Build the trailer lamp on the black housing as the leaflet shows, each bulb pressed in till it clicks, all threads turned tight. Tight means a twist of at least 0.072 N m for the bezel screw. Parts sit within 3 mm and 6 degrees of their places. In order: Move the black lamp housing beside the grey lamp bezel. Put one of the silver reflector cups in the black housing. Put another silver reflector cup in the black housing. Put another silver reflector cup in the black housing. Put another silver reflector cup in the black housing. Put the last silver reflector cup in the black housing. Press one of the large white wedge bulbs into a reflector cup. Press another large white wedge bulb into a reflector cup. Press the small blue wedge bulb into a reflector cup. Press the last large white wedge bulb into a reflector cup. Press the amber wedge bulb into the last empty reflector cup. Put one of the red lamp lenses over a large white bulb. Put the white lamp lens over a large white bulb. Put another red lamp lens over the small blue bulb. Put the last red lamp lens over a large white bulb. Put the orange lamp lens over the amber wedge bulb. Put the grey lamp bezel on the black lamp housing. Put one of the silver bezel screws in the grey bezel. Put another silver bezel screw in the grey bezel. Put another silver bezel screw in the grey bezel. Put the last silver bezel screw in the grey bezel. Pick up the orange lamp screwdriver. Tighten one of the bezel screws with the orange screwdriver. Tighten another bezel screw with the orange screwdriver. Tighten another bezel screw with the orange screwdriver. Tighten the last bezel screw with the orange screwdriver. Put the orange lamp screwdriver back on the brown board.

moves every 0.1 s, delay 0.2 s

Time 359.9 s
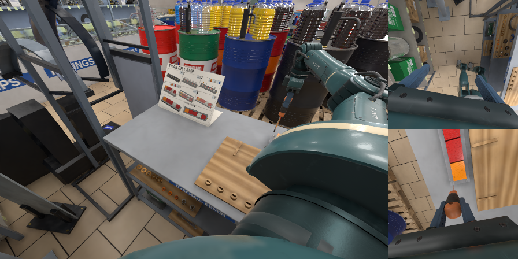C540 R605592402500600501448501415031e594543327 L372533243500600500577500564110e386508175 E460540

R500501500499459500500
R500500500499450500500
R499500500500448500500
R500499500500448500500
R500499500500448500500
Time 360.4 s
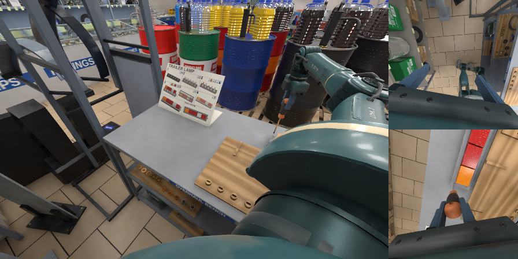C540 R605593402500600500523500403031e594543327 L372533243500600500577500564110e386508175 E460540

R500500500500448501500
R500500500499448500500
R500499500499448500500
R500499500500447500500
R500500500500447500500
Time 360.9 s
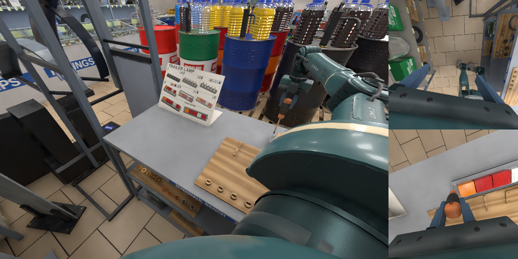C540 R605593402500600500593500464031e593543328 L372533243500600500577500564110e386508175 E460540

R501500500500448500500
R500500500499448500500
R500500500499448500500
R499500500499448501500
R500500500500448501500
